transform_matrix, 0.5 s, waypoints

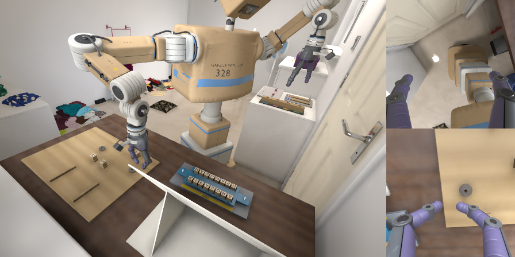R 193 -493 801, 0 1 -100, -94 -33 0, 22, tips 0 -22 144, 0 17 144. L 308 200 1090, 0 0 -100, 0 -100 0, 126, tips 0 75 146, 0 -74 147. Base. Camera 693 -632 1292, -68 50 -54, 54 84 10
right matrix: 0.328 -0.945 0.003 0.193 -0.945 -0.328 0.006 -0.493 -0.005 -0.005 -1.000 0.801; gripper: 0.022; thumb: 0.000 -0.022 0.144; index: 0.000 0.017 0.144
left matrix: 1.000 -0.001 0.000 0.308 -0.001 -1.000 0.001 0.200 0.000 -0.001 -1.000 1.090; gripper: 0.126; thumb: 0.000 0.075 0.146; index: 0.000 -0.074 0.147
base: 0.000 0.000 0.000

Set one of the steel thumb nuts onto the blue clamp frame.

right matrix: 0.489 -0.872 -0.002 0.170 -0.872 -0.489 0.002 -0.519 -0.003 0.001 -1.000 0.793; gripper: 0.038; thumb: 0.000 -0.028 0.146; index: 0.000 0.027 0.147
left matrix: 1.000 -0.001 0.001 0.308 -0.001 -1.000 0.002 0.200 0.001 -0.002 -1.000 1.090
